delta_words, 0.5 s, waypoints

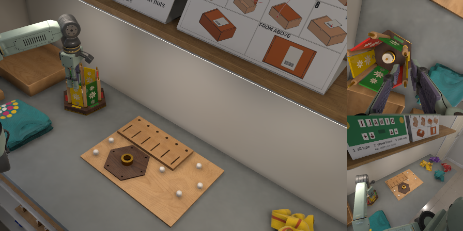R -317 877 1172, 0 100 0, -27 0 -96, 26. Base. Camera 1025, 6 66 75, 100 -9 0

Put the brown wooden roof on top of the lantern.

R right 1 down 7 close 14 B500500500
